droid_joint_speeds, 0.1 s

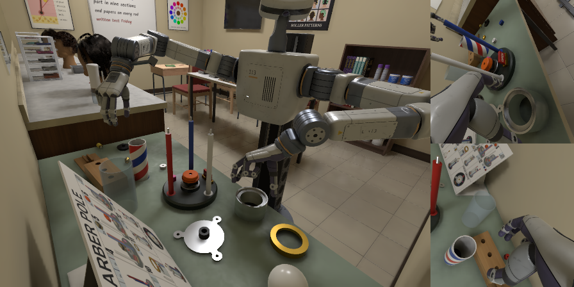R joints 116 51 -112 95 97 -51 13, 619 -221 221, 0 0 -100, 87 50 0, 62, tips 15 8 124, 24 85 126, 6 85 125, -10 40 66, -21 40 59. L joints 90 71 -100 124 93 -43 -38, 458 202 92, 27 4 -96, -14 99 0, 96, tips 15 12 123, 24 -104 125, 6 -106 126, -10 -40 66, -22 -39 59. Torso joints 574. Base. Camera 932 446 470, -69 -58 -44, -66 75 5

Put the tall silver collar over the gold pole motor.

[-0.01, 0.01, -0.01, 0.02, -0.02, 0.02, 0.01, 0.35, 0.000, 0.000, 0.000, 0.000, 0.000, 0.000, 0.000, 0.000, 0.000, 0.000, 0.000, 0.000, 0.000, 0.000, 0.000, -0.09, -0.08, -0.26, -0.05, -0.23, 0.28, 0.04, 0.00, 0.000, 0.000, 0.000, 0.000, 0.000, 0.000, 0.000, 0.000, 0.000, 0.000, 0.000, 0.000, 0.000, 0.000, 0.000, 0.009, 0.000, 0.000, 0.00]
